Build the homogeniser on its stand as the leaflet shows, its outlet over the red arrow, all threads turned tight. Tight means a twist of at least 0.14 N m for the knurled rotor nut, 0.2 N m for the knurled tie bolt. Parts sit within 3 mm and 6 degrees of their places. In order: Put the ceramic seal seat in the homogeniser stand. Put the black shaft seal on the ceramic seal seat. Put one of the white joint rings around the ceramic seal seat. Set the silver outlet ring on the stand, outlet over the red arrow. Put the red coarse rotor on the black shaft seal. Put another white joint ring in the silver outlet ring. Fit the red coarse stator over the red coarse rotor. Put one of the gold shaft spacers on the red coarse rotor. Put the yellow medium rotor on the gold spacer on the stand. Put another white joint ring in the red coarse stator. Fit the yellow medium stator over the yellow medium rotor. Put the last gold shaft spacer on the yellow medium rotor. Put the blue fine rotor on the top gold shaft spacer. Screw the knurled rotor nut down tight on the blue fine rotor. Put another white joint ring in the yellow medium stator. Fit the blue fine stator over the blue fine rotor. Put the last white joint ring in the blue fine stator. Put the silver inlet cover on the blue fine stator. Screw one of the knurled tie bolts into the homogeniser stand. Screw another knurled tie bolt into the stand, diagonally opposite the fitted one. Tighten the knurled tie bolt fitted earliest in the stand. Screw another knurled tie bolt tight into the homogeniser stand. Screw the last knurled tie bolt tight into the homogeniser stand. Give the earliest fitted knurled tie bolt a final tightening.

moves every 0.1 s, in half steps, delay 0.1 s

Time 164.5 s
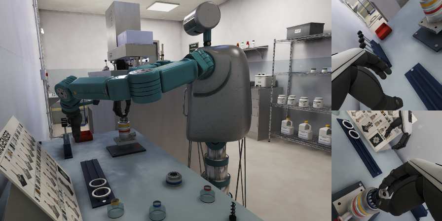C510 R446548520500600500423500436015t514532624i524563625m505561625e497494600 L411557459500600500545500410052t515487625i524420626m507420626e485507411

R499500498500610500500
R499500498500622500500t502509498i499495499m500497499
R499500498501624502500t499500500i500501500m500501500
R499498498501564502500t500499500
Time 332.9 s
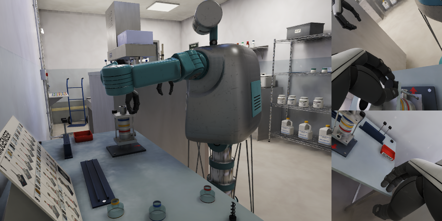C510 R499531599499600500402500481038t514520624i524573625m507573625e583490645 L458543515500600500452500412016t516468624i524438625m506437625e461502428

L499498502498602501500t500483494i498508497m500509496
L499498502499622498500t500496499i500502500m500502499
L499498502499596498500t500501500i500499500m500499500
L501498502500508500500t500502500i500499500m500499500
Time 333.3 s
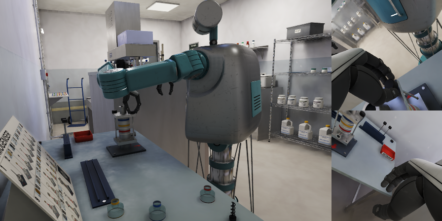C510 R499531599500600500402500482038t514520624i524573625m507573625e583490645 L457543515500600500407500463018t516469624i524437625m506436625e454507446

L502500501501422502500t499502500i500499500m500498500e526480430
L501500498500382500500i500499500
L501500498500378500500i500499500
L500500500502386499500
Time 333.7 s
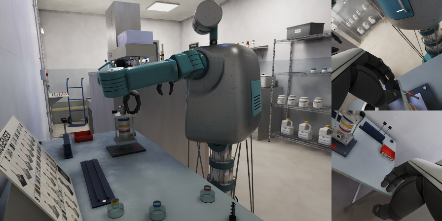C510 R499531598499600500402499481038t514520624i524573625m507573625e583490644 L457543515500600499438499422022t516472624i524435625m506434625e461502429

L500498500502394499500t499499500i499501500m500501500
L502498499502398499500t499496500i499504500m500505500
L502500499502402499500
L502500501502426499500t500501500i500499500m500505500
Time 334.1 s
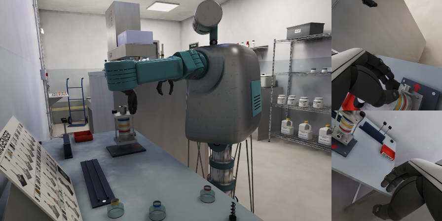C510 R499531599500600500402499481038t514520624i524573625m507573625e583490645 L457543515500600499500499400021t515471624i524435625m506435625e466498421

L500500500502496499500t502493498i499503499m500503498
L500500500500560500500t503480494i499509497m500508496
L498500499500592500500t504473490i498513496m499511494
L500500500500600500500t502473489i498514495m499513494
